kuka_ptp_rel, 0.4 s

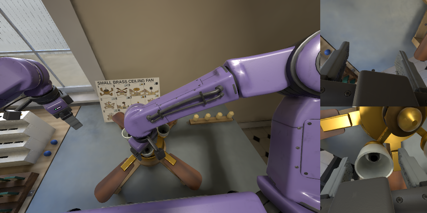R joints 141 7 65 119 -27 -68 59, 300 35 222, -1 0 -100, 72 -69 0, 81. L joints 139 76 62 117 -25 -128 42, 410 330 311, 0 0 -100, -70 -72 0, 81. Torso joints 758. Base. Camera 129 -6 672, 66 -6 -75, -9 -100 0

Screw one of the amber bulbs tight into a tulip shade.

R: PTP_REL {A1 1.10, A2 4.99, A3 2.58, A4 -0.78, A5 3.59, A6 -7.61, A7 -3.02}
L: PTP_REL {A1 -0.02, A2 -0.08, A3 0.01, A4 0.03, A5 -0.02, A6 0.06, A7 0.04}
